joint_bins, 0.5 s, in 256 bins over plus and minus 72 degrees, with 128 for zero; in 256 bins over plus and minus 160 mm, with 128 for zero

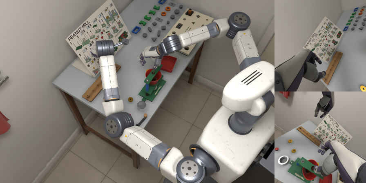R joints 101 43 -96 110 67 -67 59, 570 -112 254, 0 1 -100, 97 25 0, 47, tips 15 16 124, 24 78 125, 6 77 125, -10 40 66, -22 39 59. L joints 77 6 -41 61 40 -86 15, 728 44 302, 0 0 -100, -94 33 0, 16, tips 15 -25 125, 15 -69 126, 6 -43 74, -10 -40 66, -21 -39 59. Torso joints 744. Base. Camera 45 480 1268, 38 -36 -85, -71 -70 -2

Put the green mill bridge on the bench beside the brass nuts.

114 134 121 133 107 135 139 123 128 128 128 128 128 128 128 128 128 128 128 128 128 128 128 128 128 128 128 128 127 128 41 128 128 128 128 128 128 128 128 128 128 128 128 128 128 128 126 128 128 128
